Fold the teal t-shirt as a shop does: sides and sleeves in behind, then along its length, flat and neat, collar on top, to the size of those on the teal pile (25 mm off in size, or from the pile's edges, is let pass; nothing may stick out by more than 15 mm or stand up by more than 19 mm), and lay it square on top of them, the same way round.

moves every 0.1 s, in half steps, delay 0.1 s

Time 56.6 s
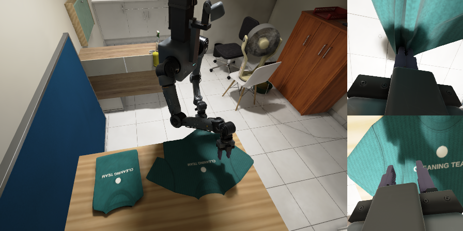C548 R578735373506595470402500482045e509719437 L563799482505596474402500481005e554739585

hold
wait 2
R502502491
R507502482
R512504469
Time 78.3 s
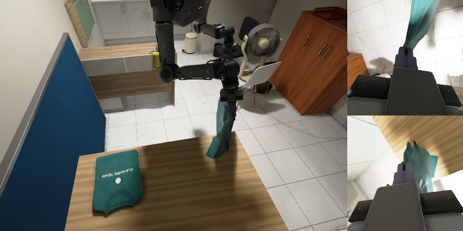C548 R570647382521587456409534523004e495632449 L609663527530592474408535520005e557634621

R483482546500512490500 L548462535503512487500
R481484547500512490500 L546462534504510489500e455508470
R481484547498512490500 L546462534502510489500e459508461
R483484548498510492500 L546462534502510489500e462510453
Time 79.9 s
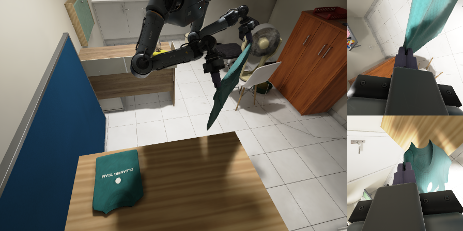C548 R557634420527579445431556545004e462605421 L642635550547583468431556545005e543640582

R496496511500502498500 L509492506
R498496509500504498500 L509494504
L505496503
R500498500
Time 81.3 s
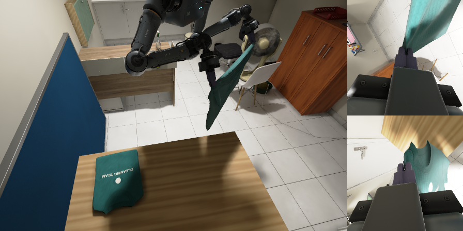C548 R549633420524578442435557550004e455602423 L645634543545582465435557550005e548640577

B500500440
L500500500500502498500 B500500434
B500500429
L498498500500500500500 B500500426
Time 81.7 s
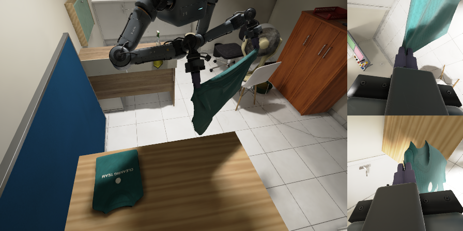C548 R526633416513578439445557561004e434602435 L643634519538582457445557561005e553640570

B500500424
B500500424
L500500500 B500500426
B500500429
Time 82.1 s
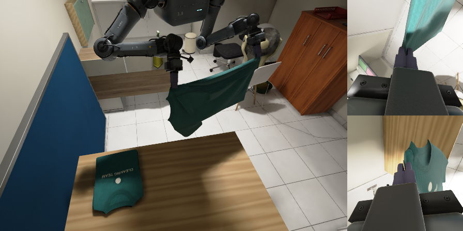C548 R497633416499578437461557572004e411602457 L634634490527582450461557572004e559640561

B500500434
B500500441
B500500449
B500500458
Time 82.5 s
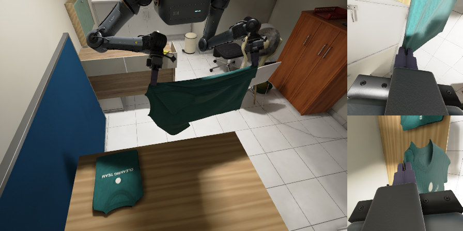C548 R471633423486578439477557579004e396602480 L620634467516582445477557579004e562640551

B500500468
B500500479
B500500490
hold
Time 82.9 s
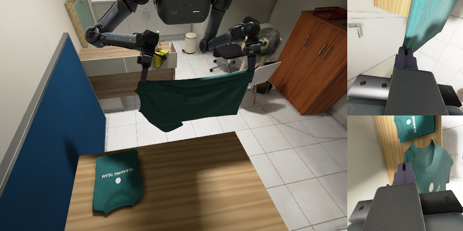C548 R459633428479578441485557581004e390602492 L612634456510582444485557581004e562640546

hold
hold
hold
hold
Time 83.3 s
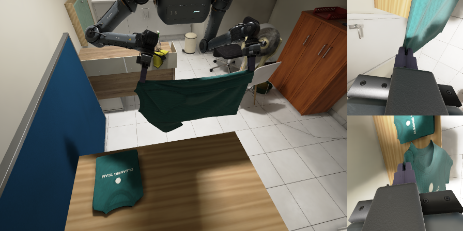C548 R459633428479578441485557581004e390602493 L612634456510582443485557580004e562640546

hold
hold
hold
hold
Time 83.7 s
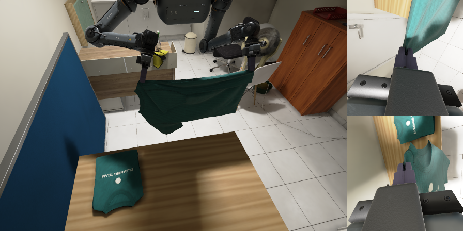C548 R459633428479578441485557581004e390602493 L612634456510582443485557580004e562640546

hold
R500502500 L500502500
R500506500e500506500 L500506500e500506500
R500512500e500514500 L500512500e502514500
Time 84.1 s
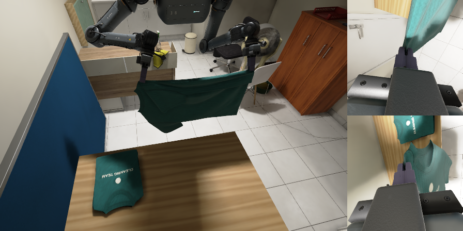C548 R459634428479578441485557581004e390602493 L612634456510582443485557581004e562640546

R500520500e500520500 L500520500e502522500
R500526500e500526500 L500526500e502528500
R500530500e500532500 L500530500e502534500
R500536500e500538500 L500536500e500538498
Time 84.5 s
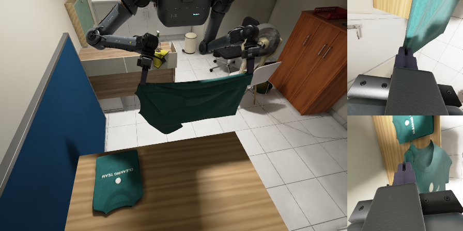C548 R459638428479578441485557581004e390607493 L612638456510582443485557581004e562644546

R500542500e500540500 L502542500e498540500
R498548500e498540502 L500548500e494538501
R500550500e498540502 L500550500e490538502
R500542500e500540500 L500544500e498540500
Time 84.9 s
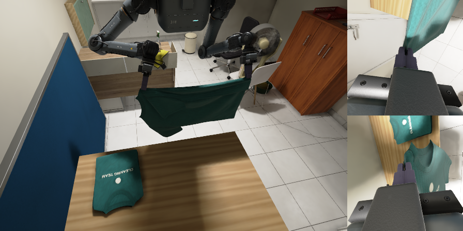C548 R459648428479578441485557581004e390615493 L612648456510582443485557580004e561653546

R500538498e500540500 L502540500e502540500
R500540498e500540500 L502538500e502540500
R500540500e500538500 L500538500e500540500
R500538500e500538500 L500540500e500540500
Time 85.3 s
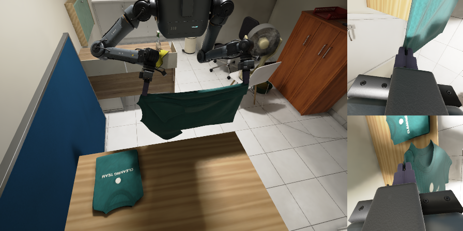C548 R459657428479578441485557581004e390625493 L612658456510582443485557581004e560662546

R500538500e500540500 L500538500e502540500
R500538500e500538500 L500538502e500540500
R500538500e500538500 L500538500e502540500
R498540500e500538500 L500540500e500540500
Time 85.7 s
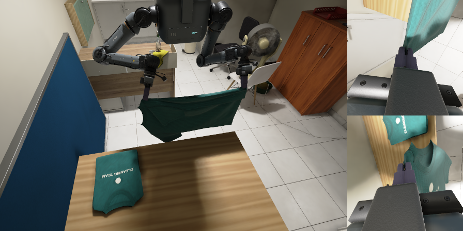C548 R459666428479578441485557581004e390633493 L612666456510582443485557581004e560670546

R498540500e500540500 L500540500e500540500
R500538500e500540500 L500538500e502540500
R500536500e500540498 L500536500e504540499
R500540500e500540500 L500540500e500540500
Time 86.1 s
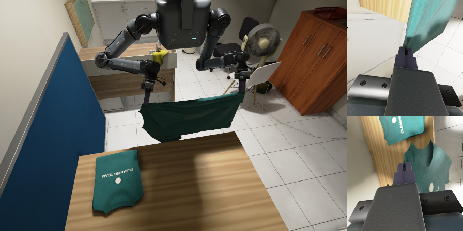C548 R458675428479578441485557581004e390642493 L612675456510582443485557581004e560679546

R500542500e500540500 L500542500e500540500
R500540500e500540500 L500540500e502540500
R500538500e500540500 L502538500e502540500
R500538500e500540500 L500538500e502540500
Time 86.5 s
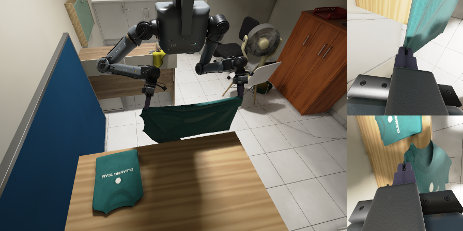C548 R459684428479578441485557581004e390651493 L612684456510582443485557581004e560688547

R500542500e500540500 L500542500e498540500
R500540500e500540500 L500540500e500540500
R500538500e500538498 L500538500e502540500
R500540498e500540500 L500540500e500540500
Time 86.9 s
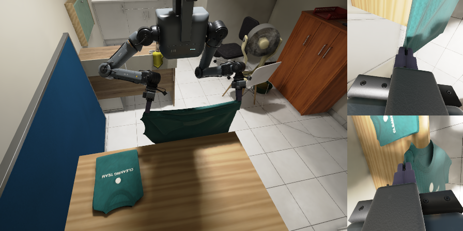C548 R459693428479578441485557581004e390660493 L612693456510582443485557581004e560697546

R500540498e500540500 L500540500e500540500
R500540500e500538500 L500540500e500540500
R500538500e500538500 L500538500e502540500
R498538500e500540500 L500538500e502540500
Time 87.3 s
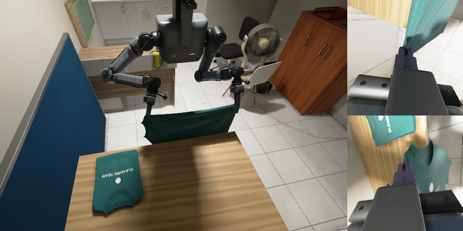C548 R459702428479578441485557581004e390669493 L612702456510582443485557581004e560706547

R500538500e500540500 L500540500e502540500
R500540500e500540500 L502540500e500540500
R500538500e500538500 L502538500e502540500
R500540500e500538500 L500538500e500540500
